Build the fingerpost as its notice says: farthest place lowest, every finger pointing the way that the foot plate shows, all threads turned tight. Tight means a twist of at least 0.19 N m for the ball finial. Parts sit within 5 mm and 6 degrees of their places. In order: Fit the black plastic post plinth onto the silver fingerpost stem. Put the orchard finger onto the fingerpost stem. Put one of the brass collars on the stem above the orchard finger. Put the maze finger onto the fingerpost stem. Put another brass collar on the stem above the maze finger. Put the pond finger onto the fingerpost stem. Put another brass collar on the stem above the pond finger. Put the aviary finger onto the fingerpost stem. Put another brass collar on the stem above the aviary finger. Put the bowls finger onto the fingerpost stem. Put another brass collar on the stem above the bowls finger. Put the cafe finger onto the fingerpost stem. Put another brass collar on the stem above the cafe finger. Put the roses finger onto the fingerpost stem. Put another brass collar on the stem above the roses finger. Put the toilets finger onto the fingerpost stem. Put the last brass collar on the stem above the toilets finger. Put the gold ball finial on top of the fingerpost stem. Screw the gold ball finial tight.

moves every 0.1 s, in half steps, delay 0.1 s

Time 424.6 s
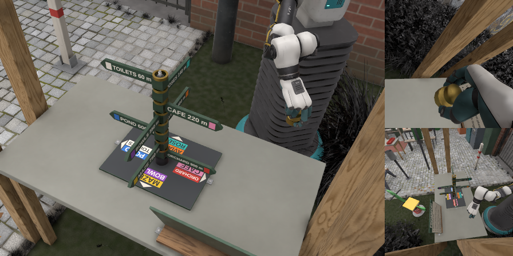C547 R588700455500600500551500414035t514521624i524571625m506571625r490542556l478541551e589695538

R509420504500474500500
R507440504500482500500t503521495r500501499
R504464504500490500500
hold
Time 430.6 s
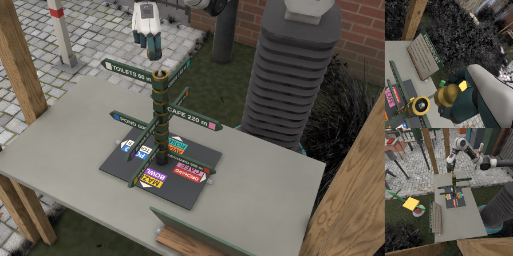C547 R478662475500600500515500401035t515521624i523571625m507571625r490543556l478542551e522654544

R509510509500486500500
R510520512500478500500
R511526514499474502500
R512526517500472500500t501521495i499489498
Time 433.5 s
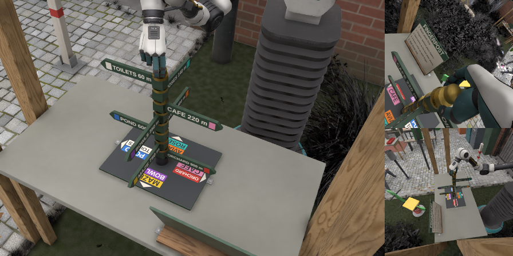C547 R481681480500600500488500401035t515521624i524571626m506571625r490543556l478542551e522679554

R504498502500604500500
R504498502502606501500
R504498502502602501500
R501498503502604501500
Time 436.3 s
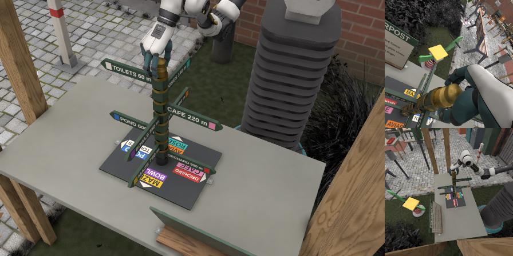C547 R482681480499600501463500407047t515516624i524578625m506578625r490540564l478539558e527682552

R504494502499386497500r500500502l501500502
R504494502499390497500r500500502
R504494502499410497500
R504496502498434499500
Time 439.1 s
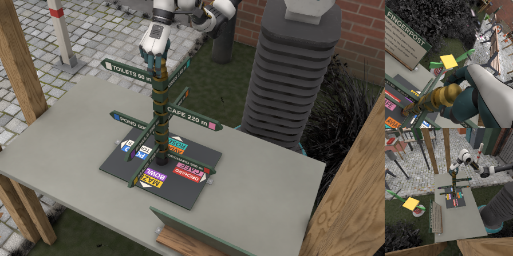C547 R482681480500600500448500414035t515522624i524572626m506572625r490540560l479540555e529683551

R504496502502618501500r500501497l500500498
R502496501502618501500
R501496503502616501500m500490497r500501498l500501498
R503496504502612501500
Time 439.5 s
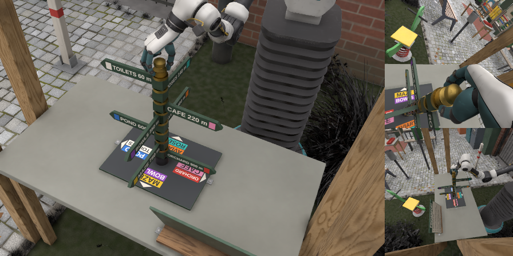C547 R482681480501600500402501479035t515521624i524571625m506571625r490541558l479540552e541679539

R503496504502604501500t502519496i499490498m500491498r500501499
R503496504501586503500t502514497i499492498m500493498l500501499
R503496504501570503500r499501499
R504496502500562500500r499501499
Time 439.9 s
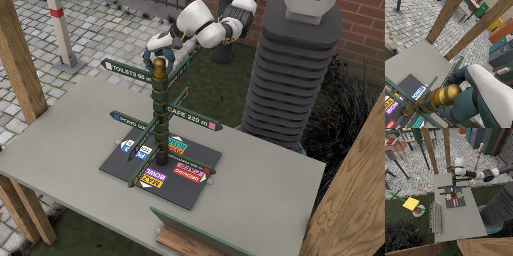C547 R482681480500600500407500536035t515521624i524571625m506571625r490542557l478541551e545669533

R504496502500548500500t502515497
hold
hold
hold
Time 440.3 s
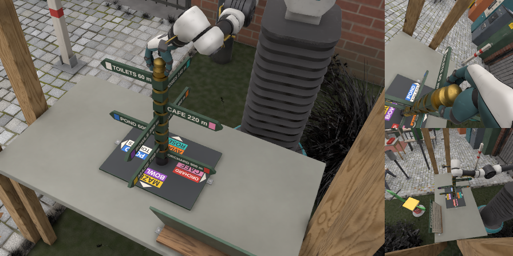C547 R482681480500600500419500559035t514521624i524571625m506571625r490543556l478542551e545655529

R504496502500486500500t502512498i499494499m500495499
R504496502500468500500t501504500i500498500m500498500
R503496504499446502500t500499500i500501500m500501500
R503496504499432502500t499497500i500503500m500503500
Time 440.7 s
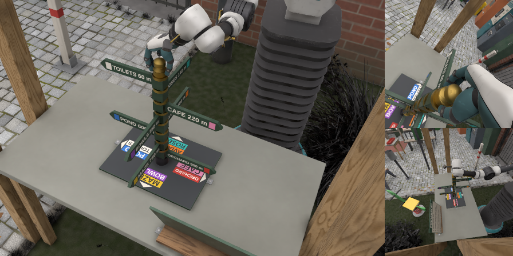C547 R482681480500600500409500542037t516520625i524572626m506572626r490543556l478542551e545664531

R503496504500424500500t499495500i500505500m500505500
R503496504500410500500t499495500i500505500m500506500r500500503l501498504
R504496502500396500500t500498500r500499504l500499503
R504496502500388500500r500498507l501498506
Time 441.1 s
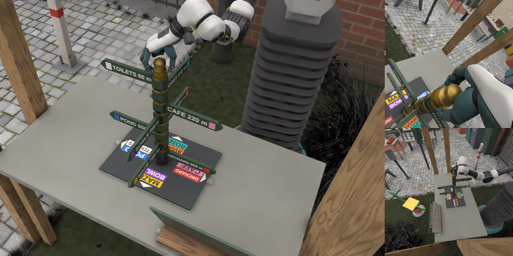C547 R482681480500600500402500481048t515515625i524577625m506578626r490542559l478540553e542679539

R502494501500386500500i499500500r500499504l500499503
R502496501500386500500t500501500m501500500r500501503l500500503
R504496502500386500500r500500502l500500502
R504496502498386499500r500500502
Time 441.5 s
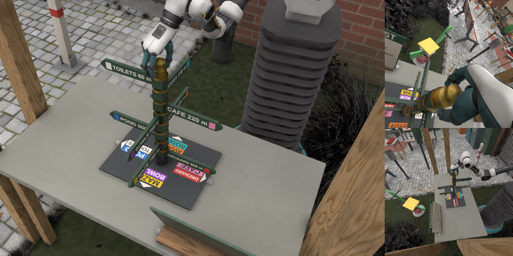C547 R481681480500600501437500422048t515515624i524578625m506578626r490542563l478540557e533684547

R504496502499386497500
R504494502499386497500r500500501l501500501
R504494502499392497500r500499501l501500501
R504494502498412499500
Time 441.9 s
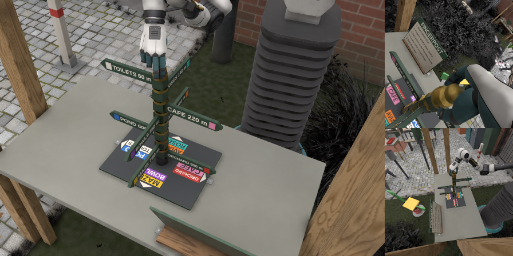C547 R482681480500600501520501402047t515516624i523577625m507578626r490541565l479539559e520673553

R504494502498432499500r500499501
R503496504500446500500
R503496504500450500500
R503496504500462500500
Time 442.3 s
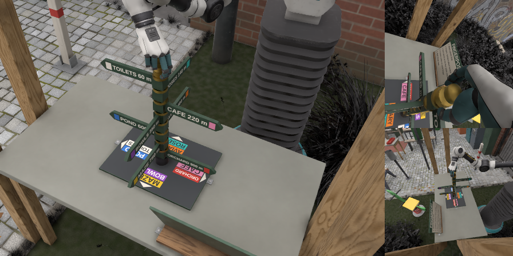C547 R481681480500600500559500419047t515516624i523577625m507578626r490540566l479539559e520659547

R505494503500478500500
hold
hold
hold
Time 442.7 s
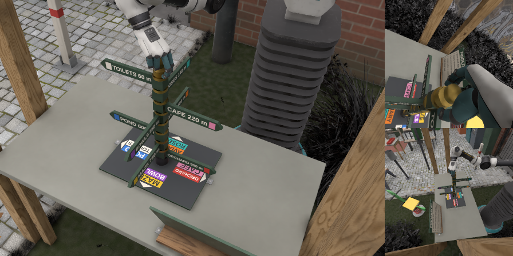C547 R481681480500600500567500426047t515516624i523577625m507578626r490540566l479539559e520652545

hold
hold
R504498504
hold
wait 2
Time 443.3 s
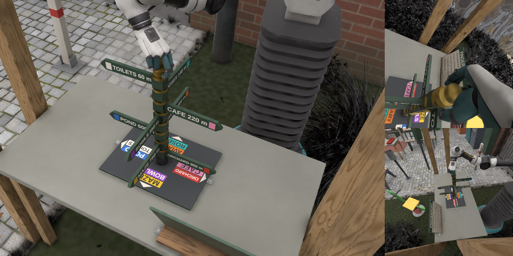C547 R481681480500600500567500425047t515516624i523577625m507578626r490540566l479539559e520653546

R504496504500502500500t500505500i500495500m500494500
R504498504500506500500
R504498504500512500500t500505500i500495500m500494500
R503498504499520502500t500504500i500499500m500499500
R503498504499538502500t500500499i500499500m500498500
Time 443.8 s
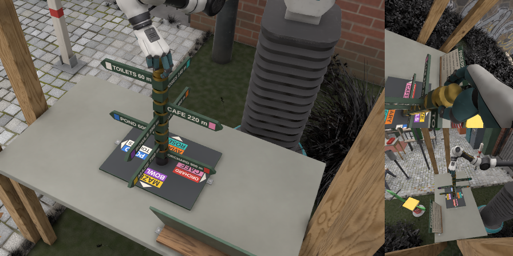C547 R481681480500600500562500422038t515520625i524573626m507574626r490540566l479539559e520658547

R504498504500556500500t501507498i500495499m499495498r500500499
R505496503500566500500t502515497i499491498m499491497r500500497l500500497
R504496502500580500500t503520496i499489498m499489497
R504496502500598500500m500490497r500500497l501500497
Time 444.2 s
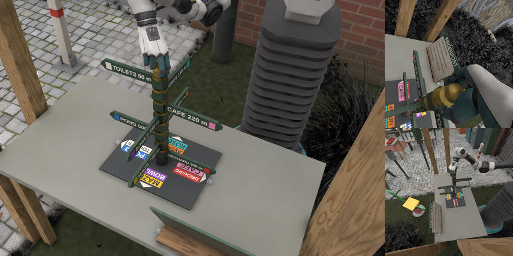C547 R481681480500600500528500404036t514522624i524573625m506572625r490540564l479539558e520674553

R505496503500610500500t503519496i498488498m500490497r500500497l501501498
R504496500500616500500l501501498
R504496500500616500500r500500497l500500498
R504496502500616500500l500500498
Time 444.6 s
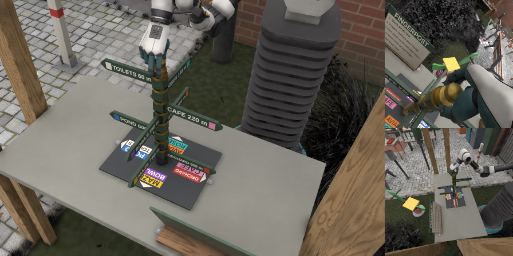C547 R481681480500600500454500411035t515522624i524572626m506571625r490540561l479540555e530684550

R504496502500618500500t502520495r500501497l500500498
R502496501502616501500
R502496501502616501500r500501498l500501498
R502496501502612501500
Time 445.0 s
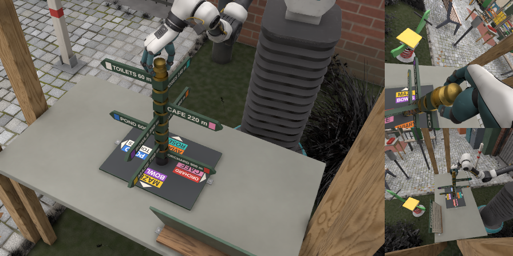C547 R482681480501600499404501473035t515522624i524572626m506571625r490541558l479540552e542679539

R502496501502602501500
R501494503502582501500i499490497m500492497r500501499l500501499
R501494503502568501500
R501496503502562501500
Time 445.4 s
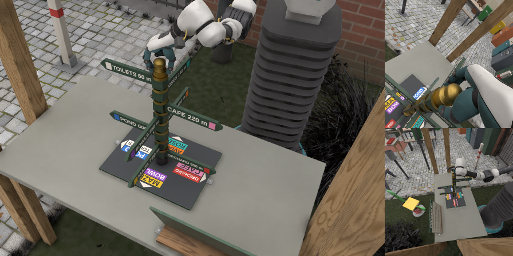C547 R482682480500600500407500537035t514521624i524571625m506571625r490541556l478542551e545665532

R501494503500546500500r499502499
hold
hold
hold
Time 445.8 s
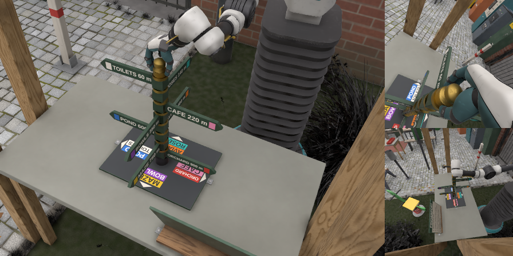C547 R482682480500600499420500559035t513521624i524571625m506571625r489543555l478542551e545656530

R504496502500500500500
hold
hold
Rt505521495
R504496502500500500500
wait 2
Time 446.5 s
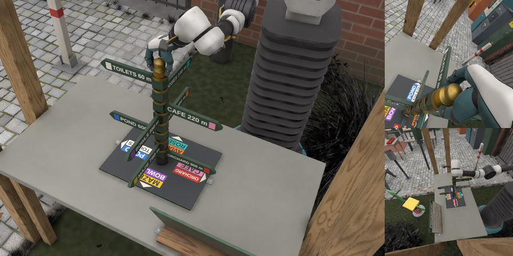C547 R482682480499600499420500560035t514521624i524571625m506571625r489543555l478542551e545657530

hold
R501496503503484499500t505518496i499491498m500493498
R501494503503466499500t502508499i499496499m500497499
R501494503501446498500t499499500i500501500m500501500
R501494503501432498500t498497500i500503500m500503500
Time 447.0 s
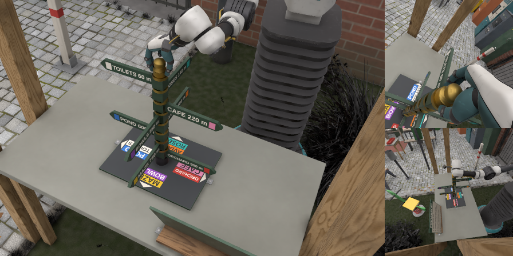C547 R482681480500600500412500547036t515521624i523572625m506571625r489543555l478542551e545665531

R503494504500422500500t499496500i500505500m500505500
R503496504500408500500t499496500i500504500
R505498503500394500500t500497500m500504500r500499501l500499501
R504496502500388500500t501499500i500501500r500499502l501497503
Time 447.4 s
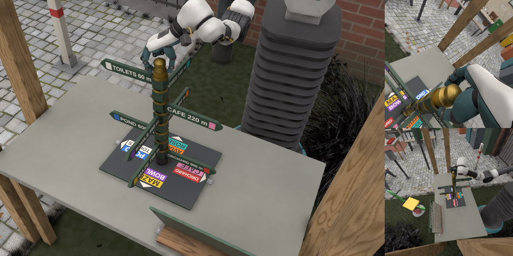C547 R481681480500600500400500491045t513516624i524577625m506576625r489543555l478542551e542680539

R504496502500386500500r500498506l500499504
R504494502500386500500i500501500r500499504l501498504
R504496502500384500500r500499507l501499506
R504496502498386499500l501499504
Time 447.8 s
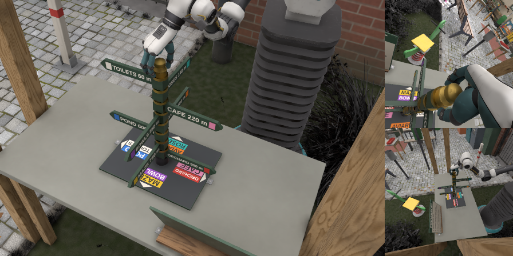C547 R482681480500600501437501423047t514516624i524577625m506578625r490541561l478539555e530684550

R504496502498386499500r500499504l501500503
R504494502499388497500
R504494502499390497500l500500501
R504494500499410497500
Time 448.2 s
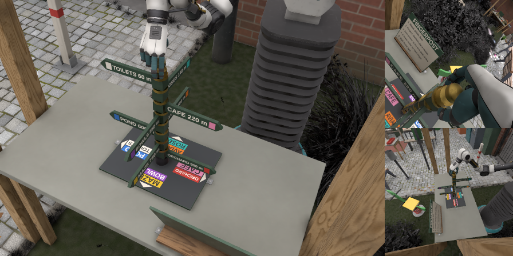C547 R482682480499600501511501401047t514516624i524578625m506578625r490540565l479539559e520674553

R502494501498432499500
R504494502500446500500
R503494504500448500500
R505496503500460500500
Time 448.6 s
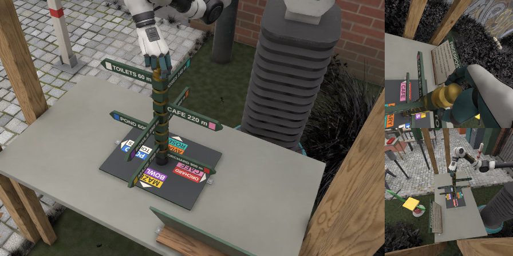C547 R481681480500600500556500417047t514516624i524578625m506578625r490540566l478539559e520659547

hold
hold
hold
Rt501505500i500496500m500495500
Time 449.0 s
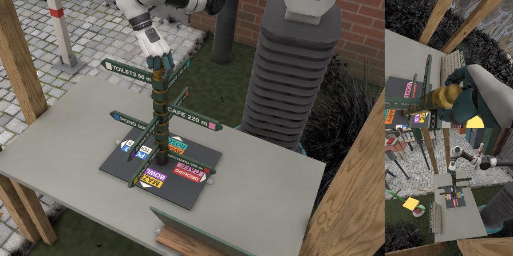C547 R482681480500600500566500425047t514516624i524578625m506578625r490540566l478539559e520654546

R503496504500504500500
R503496504500512500500t500505500i500496500m500495500
R504498504499520502500t500504500i500499500m500498500
R504498504499538502500t500504500i500501500m501500500
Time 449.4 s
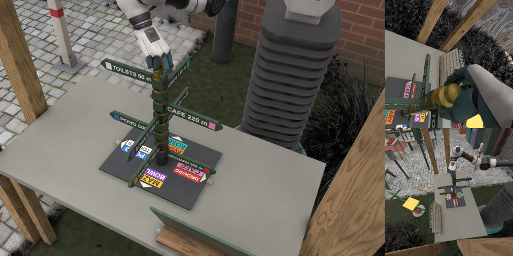C547 R481681480500600500561500420039t515520624i524574625m506574626r490540566l478539559e520658547

R504498504500556500500i500499500m500497499
R504496504500566500500t502510498i500495499m500493498r500501498l501501498
R505496503500580500500t503517496i499491499m499490497r500500497
R506496501500598500500t503518495i499490498m500489497l501501497
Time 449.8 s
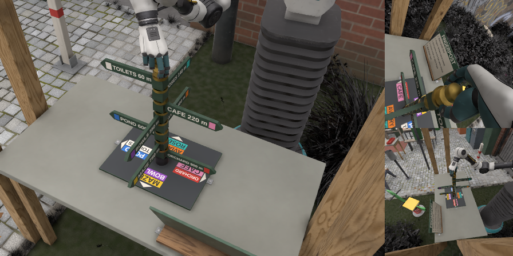C547 R481682480499600501520501402035t514523624i524574625m506573625r490541564l479540558e520674554

R506496501500612500500t502515496r500500497
R504496500498616499500t503516496i499490498r500500497l501500498
R504496500500616500500t503519495i499490498m499489497l500500498
R504494500500616500500r500500497l500500498
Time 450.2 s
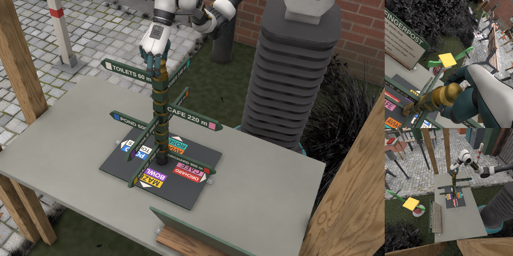C547 R481682480500600500445500417035t515523624i524572625m506572625r490540561l479540555e530684551

R504496500502618501500l500500498
R502496501502618501500r500501497l500501498
R502494501502616501500
R502494501502612501500
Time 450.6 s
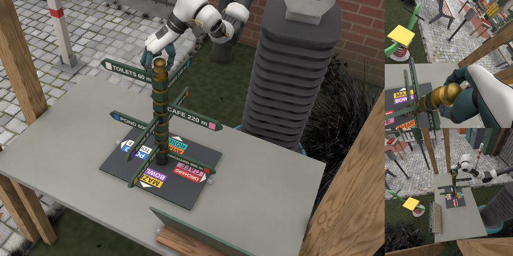C547 R482682480501600499401501483034t515522624i524572625m505571625r490541558l478541553e542680539

R502494501502600501500m500491497r500501498l500501498
R502494501502582501500
R501494503502568501500
R501494503502562501500t504520495r500502499
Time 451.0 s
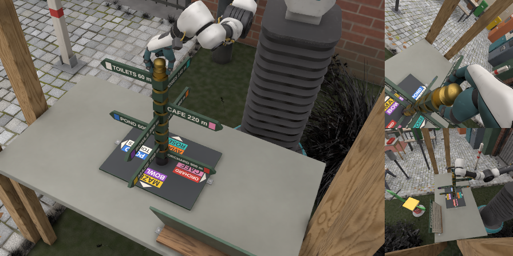C547 R482682480500600500409500542034t514522624i524572625m505571625r490542556l478542551e545665532

R501494503502544501500
R503494504500522500500
hold
hold
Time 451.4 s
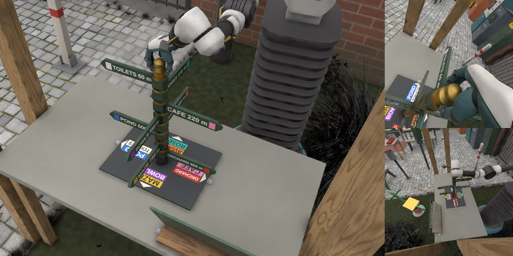C547 R482682480500600500420500560034t514522624i524571625m505571625r490543555l478542551e545657530

R504496502500500500500
hold
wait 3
R503494504503484499500t502511498i499496499m500496499
R501494503503466499500t500499500i500499500m500499500
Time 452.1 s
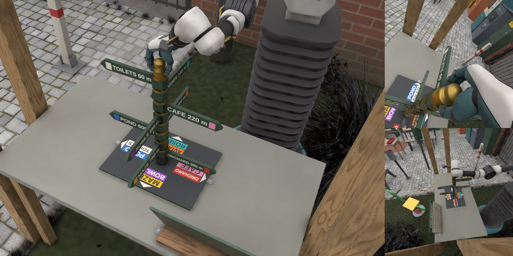C547 R482682480499600499419500559034t514522624i524572625m505571625r490543555l478542551e545658530

R501494503501444498500t499498500i500502500m500502500
R503494504501430498500t499496500i500504500m500504500
R503496504500418500500t500497500i500505500m500505500
R504496502500406500500i500503500
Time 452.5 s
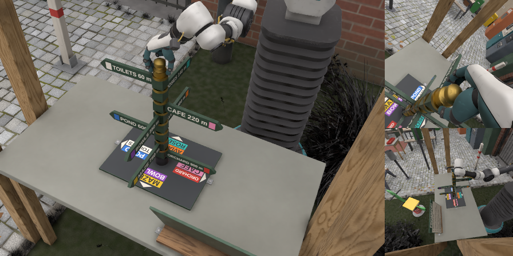C547 R482682480500600500403500523041t514518624i524575625m505574625r490543555l478542551e544673535

R505496503500394500500t500498500m500503500r500498504l500499503
R505494503500388500500t501499500i500501500m501502500r500499503
R504494502500386500500r500498507l501498506
R502494501500386500500r500499504l500499503
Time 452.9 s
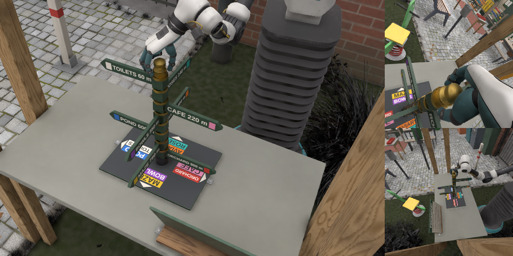C547 R482682480500600500413500451046t514516624i524577625m506578625r490542559l478541553e536684545

R504494502500386500500l500500503
R504496502498386499500r500500502l500500502
R504494502499386497500
R504494502499388497500r500500502
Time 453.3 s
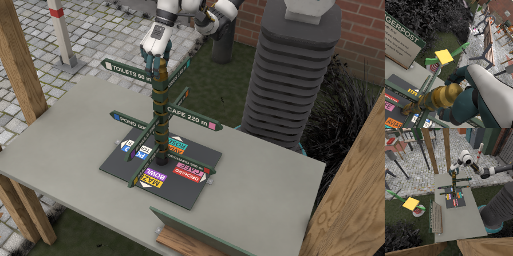C547 R482682480499600501474501403047t515516624i524577625m506578625r490541563l478540557e523680554

R504494502499392497500r500500502l501500501
R504494502498412499500
R504494502498434499500
R504496502500446500500r500499501l500499501
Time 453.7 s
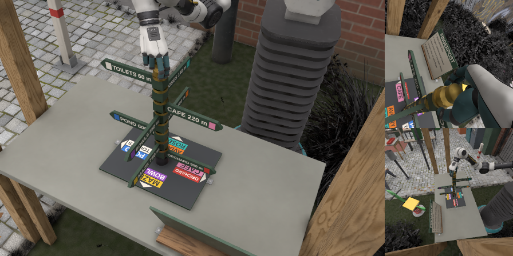C547 R482682480500600500536501407047t515516624i524577625m506578625r490541565l479540559e519669552

R503496504500448500500
R503494504500464500500
R505494503
R505496503
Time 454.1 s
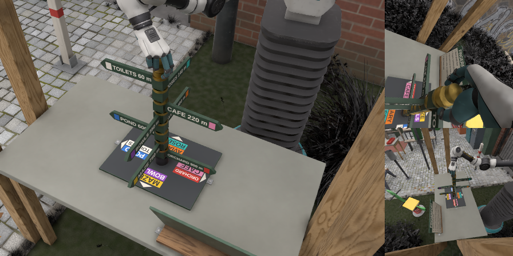C547 R481681480500600500566500425047t515516624i524577625m506578625r490540566l479539560e520654546

hold
hold
Rt500505500i500496500m500495500
R505498503500504500500
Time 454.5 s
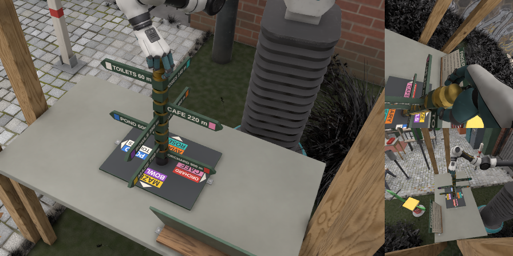C547 R481681480500600500566500425045t515517624i524577625m506577625r490540566l478539560e520654546

R505498503500512500500t500505500i500496500m500495500
R503498504500520500500t500504500i500496500m500495500
R503496504499538502500t500499500i500501500m501500500
R503496504499556502500t501507499i499497500m500497499r500500499l500500499
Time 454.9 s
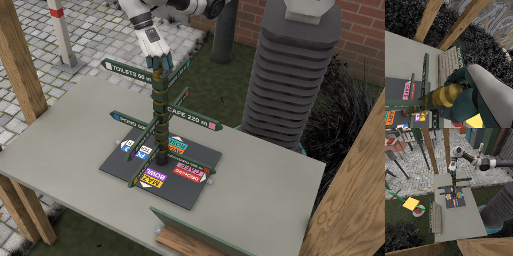C547 R482682480500600500554500416038t515520625i524574625m507573626r490540566l478539560e520662549

R504498504500566500500t501514497i499494499m499493498r500500497l501500497
R503496504500580500500t502520495i499490498m499490496
R504496502500598500500t501516496i499491498m499490497r500500497l501501497
R504496502500612500500t501513497i499492498m500491497r500500497l501501497
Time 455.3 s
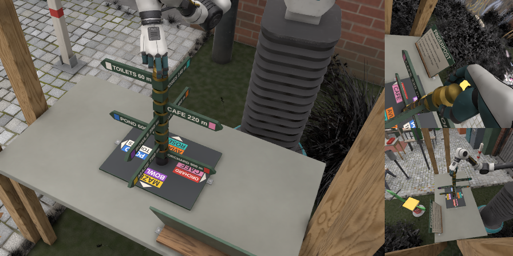C547 R482682480500600501502501400035t515523624i524573625m506573625r491540563l479539557e521677554

R504496502500616500500t501512498i499493499m500492498
R504496502500616500500t501514497i499492499m500491498r500500497l500500498
R503496504500616500500t501516496i499491498r500500497l500500498
R503496504502618501500t501517496m499490497l500500498
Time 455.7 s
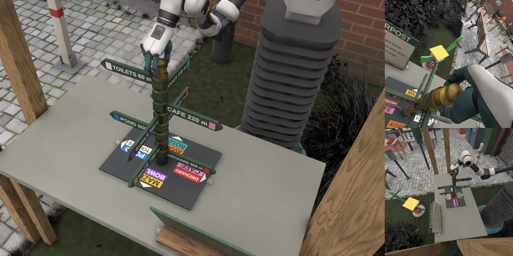C547 R482682480501600500430500429036t515523624i524573625m507573625r491540559l479540554e533684548

R503496504502618501500r499501498l500501498
R503496504502614501500
R502496505502612501500
R502496505502602501500t501514497i499493499m500492498r500501499l500501499
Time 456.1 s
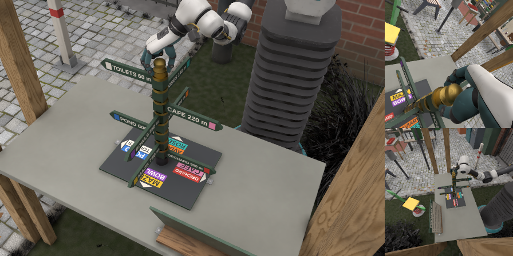C547 R482682480501600500400501502035t515522624i524573625m506573625r490541557l479541552e544676536

R502494505501584503500t500516496i498492498m500491497
R503494504501570503500t500517496i498491499r500501499l500501499
R503496504502562501500r500502499
R504494506500542500500
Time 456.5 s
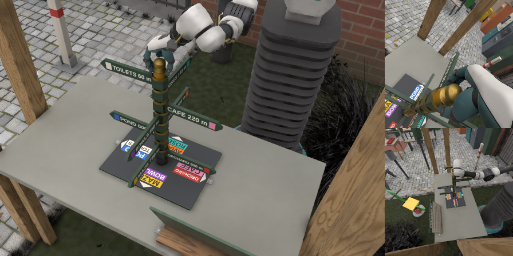C547 R482682480500600500412500548036t515522624i524573625m506573625r490541556l478542551e545665531

R504494506500520500500
hold
hold
hold
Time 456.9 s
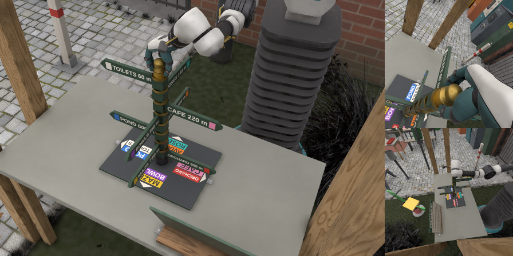C547 R482682480500600500420499560036t515522624i524573625m507573625r490543556l478542551e545656529

R504496504500500500500
hold
hold
hold
R504496504498484499500t500512497i499494498m500494498
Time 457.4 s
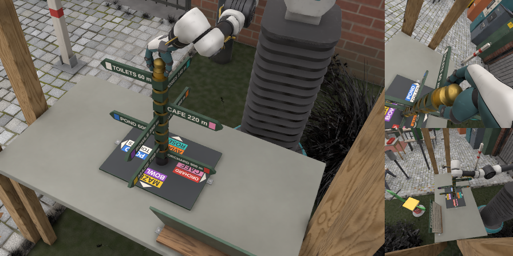C547 R482682480499600501420499560036t515522624i524573625m507573625r490543556l478542551e545656529

R504494504498466499500t500504500i500498500m500498500
R502494505500446500500t500499500i500501500m500501500
R503496504500432500500t499497500i500503500m500504500
R503496504500422500500t499496500i500504500m500505500
